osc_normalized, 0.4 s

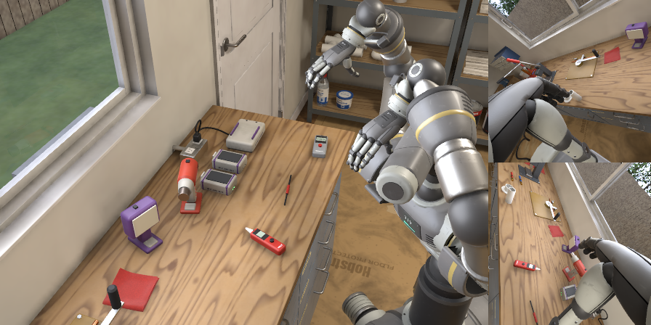R 260 -345 480, 0 0 -100, 100 0 0, 81, tips 11 -31 90, 18 111 90, 3 110 91, -11 109 89, -25 104 71. L 365 -23 491, 0 0 -100, -100 0 0, 81, tips 13 10 103, 18 -89 104, 3 -89 105, -11 -90 102, -24 -88 86. Camera 954 702 1179, -30 -73 -61, -92 39 -3

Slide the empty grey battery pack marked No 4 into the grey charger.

[0.039, -0.076, -0.075, -0.011, 0.019, -0.120, -1.00, 0.011, 0.051, 0.044, 0.000, -0.090, 0.067, 0.000, -0.062, 0.046, 0.000, -0.070, 0.056, 0.010, -0.061, 0.061, 0.000, 0.000, 0.000, 0.000, 0.000, 0.000, -1.00, 0.000, 0.000, 0.000, 0.000, 0.000, 0.000, 0.000, 0.000, 0.000, 0.000, 0.000, 0.000, 0.000, 0.000, 0.000]
